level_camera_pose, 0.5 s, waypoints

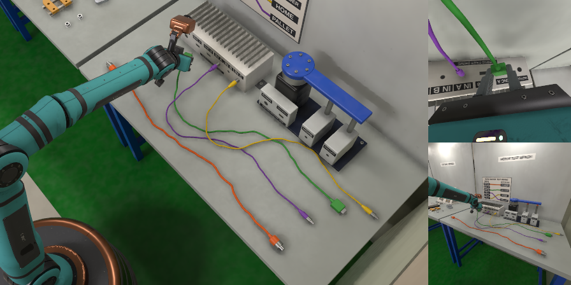R -140 1184 958, 30 71 64, -90 0 43, 29. Camera 1261, -3 89 46, 100 3 0
R465796490530571564410500543029

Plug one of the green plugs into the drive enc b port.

R475800488551571549431500572000
